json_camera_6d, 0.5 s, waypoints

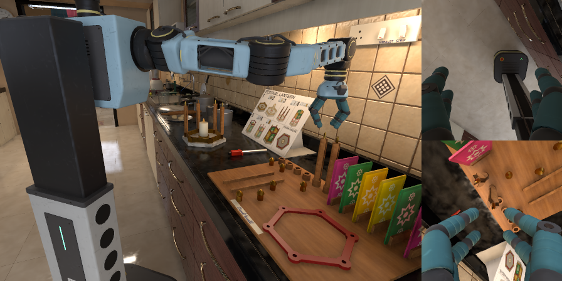R 376 -58 741, -1 95 33, -99 -6 15, 33, tips 18 -25 131, 19 25 131, -19 25 131, -19 -25 131. L -477 -313 1076, -1 95 32, 94 11 -31, 112, tips 19 66 131, 19 -66 131, -19 -66 131, -19 66 131. Base. Camera 415, 1 -95 -32
{"right": {"position": [0.376, -0.058, 0.741], "rotation": [-0.167, 0.320, -0.933, -0.986, -0.063, 0.155], "gripper": 0.033, "thumb": [0.018, -0.025, 0.131], "index": [0.019, 0.025, 0.131], "middle": [-0.019, 0.025, 0.131], "ring": [-0.019, -0.025, 0.131]}, "left": {"position": [-0.477, -0.313, 1.076], "rotation": [0.329, -0.304, 0.894, 0.944, 0.113, -0.309], "gripper": 0.112, "thumb": [0.019, 0.066, 0.131], "index": [0.019, -0.066, 0.131], "middle": [-0.019, -0.066, 0.131], "ring": [-0.019, 0.066, 0.131]}, "base": [0.000, 0.000, 0.000]}

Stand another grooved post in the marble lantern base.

{"right": {"position": [0.372, -0.033, 0.754], "rotation": [-0.140, 0.319, -0.937, -0.990, -0.054, 0.130], "gripper": 0.033, "thumb": [0.018, -0.025, 0.131], "index": [0.019, 0.025, 0.131], "middle": [-0.019, 0.025, 0.131], "ring": [-0.019, -0.025, 0.131]}, "left": {"position": [-0.478, -0.313, 1.078], "rotation": [0.328, -0.303, 0.895, 0.944, 0.112, -0.309], "gripper": 0.112, "thumb": [0.019, 0.066, 0.131], "index": [0.019, -0.066, 0.131], "middle": [-0.019, -0.066, 0.131], "ring": [-0.019, 0.066, 0.131]}, "base": [0.000, 0.000, 0.000]}
